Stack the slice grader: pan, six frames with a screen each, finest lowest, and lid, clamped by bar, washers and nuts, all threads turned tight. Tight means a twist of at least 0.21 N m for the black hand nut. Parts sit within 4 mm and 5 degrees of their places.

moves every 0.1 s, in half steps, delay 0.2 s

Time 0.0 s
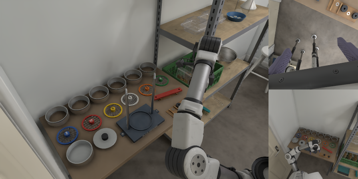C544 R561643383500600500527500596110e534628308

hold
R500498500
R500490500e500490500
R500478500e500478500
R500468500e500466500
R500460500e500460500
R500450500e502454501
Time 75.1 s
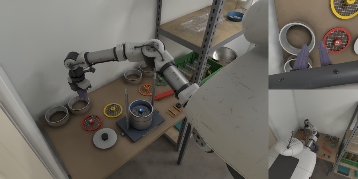C544 R431681423500600501584500445024e518606409

Re481460472
hold
hold
R502500501
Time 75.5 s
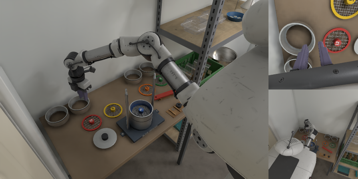C544 R431681423500600500584500445024e514595403

hold
hold
R500512500498500499500
R500526500
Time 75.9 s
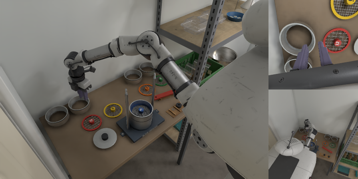C544 R431681423500600500584500445024e514595402

R500540500e500532513
R500542500e503540520
R500536500e503534515
R498522499e501524510
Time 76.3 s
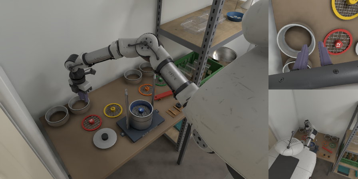C544 R431685423500600500584500445024e514598404

hold
hold
hold
hold
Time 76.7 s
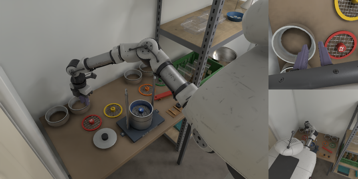C544 R431691423500600500584499445024e514604406

R502512496e503514506
R505526496e508524511
R505538496e503530511
R499538497
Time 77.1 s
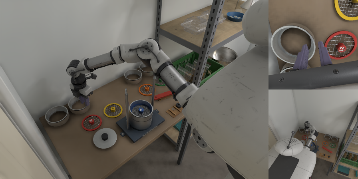C544 R431692423500600500583500445024e515605407

R499532497
R500520500
R500510500
hold
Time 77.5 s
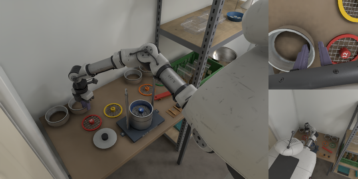C544 R431700422500600500584500445024e515610408

R500500500
R500500500500500500476
hold
hold
hold
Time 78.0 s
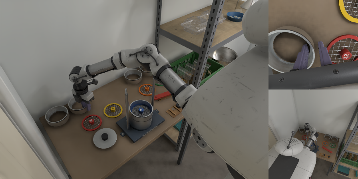C544 R432700423500600500583500445024e514611408

hold
hold
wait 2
R500488500
R500472500
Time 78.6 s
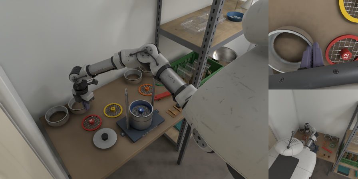C544 R432700423500600500583500445003e515611408

R502444501
R507422499
R525414495
R549420490e559456516
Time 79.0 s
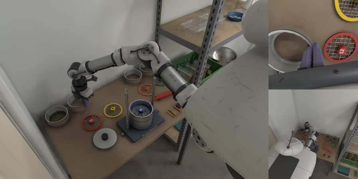C544 R432692423500600500584499445003e515608408

R572436484e588478531
R589450482e604496538
R597456480e611506535
R600458479e608500524
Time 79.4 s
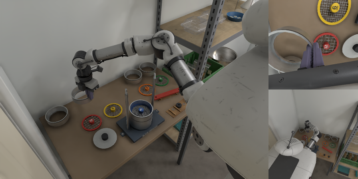C544 R444677420500600500584500445003e528599411

R600458479e605500516
R598458478e604498509
R599460476e604510506
R600460479e604504497
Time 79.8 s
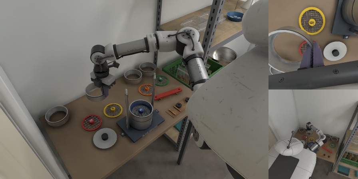C544 R465668415500600500583500445003e551598417

R600460479
R598460478
R599460476e599512481
R600460475e600526479
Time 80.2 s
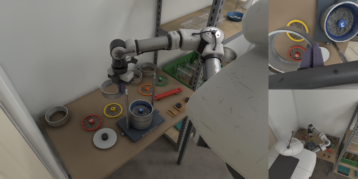C544 R486660410500600500583500445003e573598416

R598466466e597512468
R589474457e589500462
R572488450500500500500e572502464
R553508452e554506472
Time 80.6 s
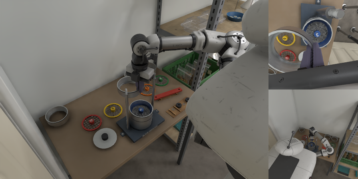C544 R507652404500600500583500445003e594600410

R534540462
R520564472
R510566485
R503554495499500502500
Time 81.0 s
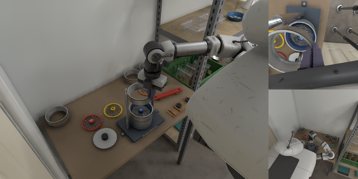C544 R517657395501600500583499445003e606601404

R500538500
R500522500
R498508499
hold
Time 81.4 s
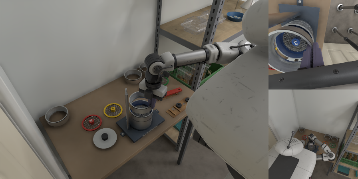C544 R518668394501600499583499445003e607606405

R500500500
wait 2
R499504502499500502500
R501512503498500504500
R501516503496500503500
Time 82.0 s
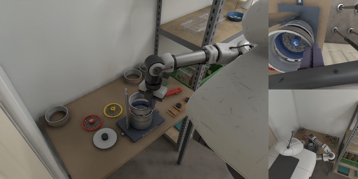C544 R518668394500600499583499445003e607607406

R499516502
R499514502499500502500
R500512500
R498510499
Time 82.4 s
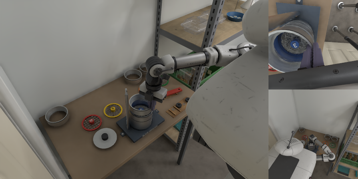C544 R518672394499600497583499445003e608610406

R498508499
R498506499
R500502500
hold
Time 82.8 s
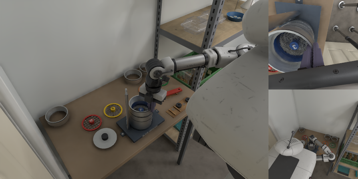C544 R518674394498600497583500445003e608611406

hold
hold
R500502500499500497514
hold
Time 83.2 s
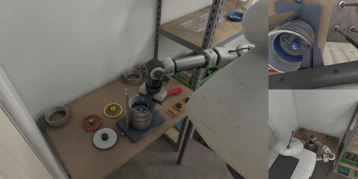C544 R518674394498600497583500445003e609611406

hold
hold
R500496500
R500486500
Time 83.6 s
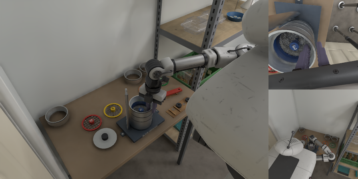C544 R518674394499600497583499445017e608611406

R500468500
R500442500
R498420504
R488416514500504500500
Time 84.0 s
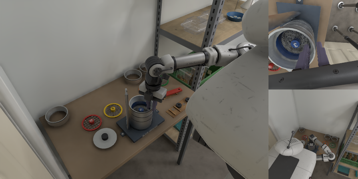C544 R518669394499600497583499445017e608610406

R472426526500508500529
R449450543500512500500
R434472560500518500500
R431490574501522498500
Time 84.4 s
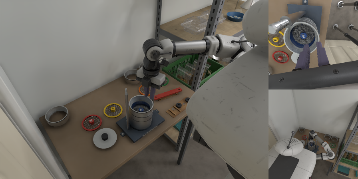C544 R514653398498600498581500442017e606602405

R442498582501524498500
R471502582502524501500
R503504579502522501500
R532512583503522499500
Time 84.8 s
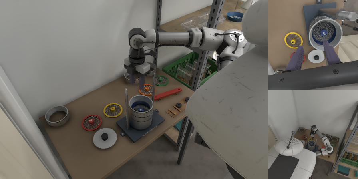C544 R501650414499600497571499429046e592598411

R549520590503522499500
R553530590500522500500
R554538589500522500500
R553546588503524499500
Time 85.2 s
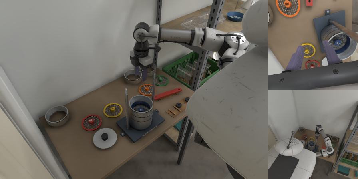C544 R508653432499600498558499419046e595600410

R553548588503524499500
R552550585501522498500
R550552584501522498500
R550552584503522499500
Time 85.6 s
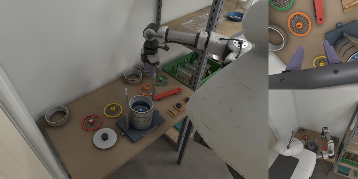C544 R520663451499600499543499410046e600606410

R550552584503524499500
R550552584501524498500
R548552583501522498500
R544558578503520499500
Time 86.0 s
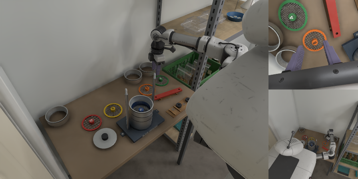C544 R531674469500600499527499404046e600613411

R539564567503518499500
R525564543501512498500
R511554522
R502538508502502501500
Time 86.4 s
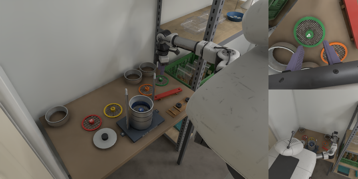C544 R541687484500600499513499401046e596620414

R499522502
hold
hold
R500500500
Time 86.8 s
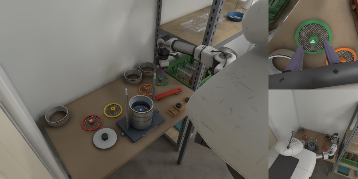C544 R542694486500600500511500401046e595625415

hold
R500502500
R500514500
R501526498
R503536499
R503538499
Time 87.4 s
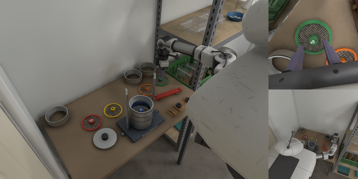C544 R542695486500600500511500401046e595626415

R501530498
R500518500
R500508500
hold
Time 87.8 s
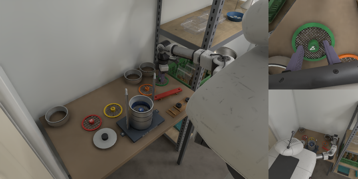C544 R542702486500600500511500401046e595629415

hold
R500500500500500500460
R500500500500500500460
R500500500500500500460
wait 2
R500500500500500500469
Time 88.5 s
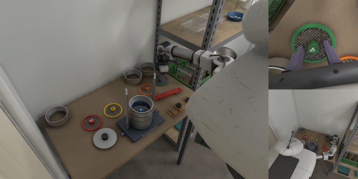C544 R542703486500600500511500401045e595630415

hold
hold
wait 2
R500488500
R498472499
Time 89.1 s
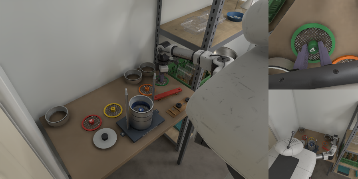C544 R542703486500600500511500401024e595630415

R498448499
R495430493
R485424474
R473428453
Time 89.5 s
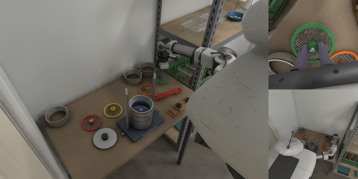C544 R542696485500600500511500401024e596627415

R462438436
R454446425
R452450421
R450450421
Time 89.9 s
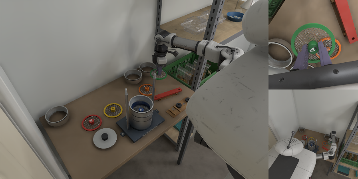C544 R535681474500600500511500401024e599618412

R451450419
R451450419
R449454418498500499500
R447460417
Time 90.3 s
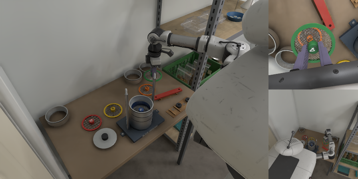C544 R524671457500600501511501401024e601610410

R448468415
R447472412
R446480411
R444488410
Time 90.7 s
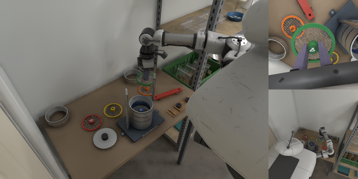C544 R513663439501600500511500401024e598603410

R452494408
R465498406
R490498408
R516500416e516506495
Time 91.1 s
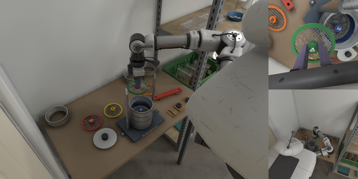C544 R502660420500600500511500401024e592599411

R528508436e527532501
R526516460e524534502
R518518480
R507516492
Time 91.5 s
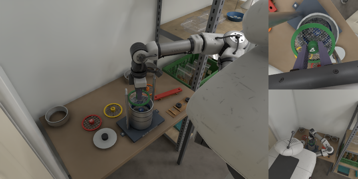C544 R505661404500600500511500401024e594600411

R501510498
hold
hold
hold
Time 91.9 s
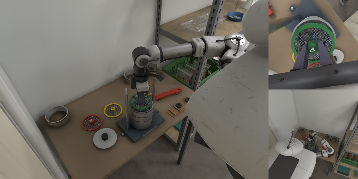C544 R506664402500600500511500401024e595602411

R503504499500500504500
R504508497498500508500
R504512497498500508500
R503514499500500504500
R500518500
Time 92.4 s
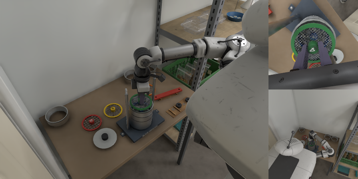C544 R506665402498600500511500401024e598604410

R500520500
R500526500
R500530500
R501524498
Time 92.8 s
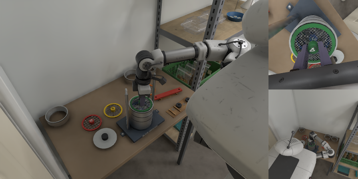C544 R507669402495600499511500401024e599606410

R501516498
R500508500
hold
hold
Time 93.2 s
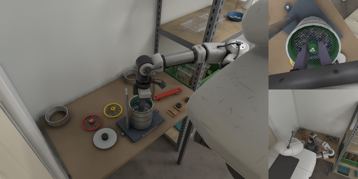C544 R507674401495600499511500401024e599609411

hold
R500500500500500500516
hold
hold
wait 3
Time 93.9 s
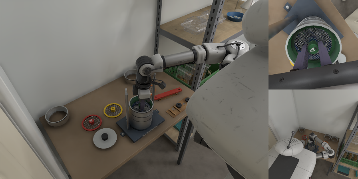C544 R507675402495600499511500401024e599609411

R500492500
R500480500
R499464502
R495450504500498500500
